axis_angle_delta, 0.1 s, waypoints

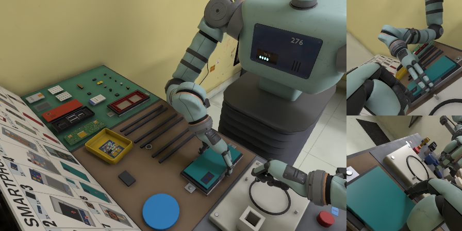R 423 5 22, 0 0 -100, 1 100 0, 81, tips 13 -11 103, 18 89 104, 3 90 105. L 438 136 80, 2 -45 -89, -16 88 -44, 0, tips 18 -37 67, 15 -40 105, 5 -37 62. Base. Camera 804 197 537, -56 -52 -64, -69 73 1

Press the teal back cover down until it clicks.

right position: 0.0 0.0 2.0; index: 0.0 -0.1 0.0; middle: 0.0 0.0 0.0
left position: 0.0 0.0 0.0; rotation: 0.97 -0.24 0.01 0.1; thumb: 0.0 0.0 0.0; index: 0.0 0.0 0.0; middle: 0.0 0.0 0.0
base: 0.0 0.0 0.0
